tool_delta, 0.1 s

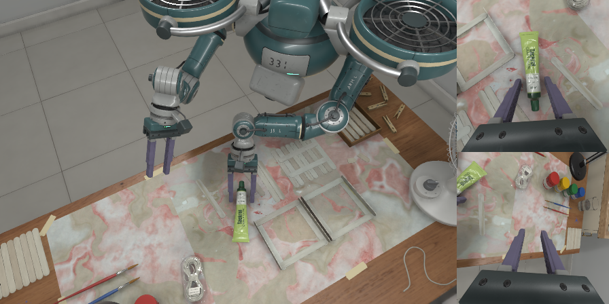R -188 730 422, -20 84 -51, -78 -45 -43, 34. L 21 903 428, -2 88 -48, -100 0 4, 50. Camera 1670, -2 84 55, 100 2 0

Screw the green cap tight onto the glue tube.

R500500500 L506500474500500500500
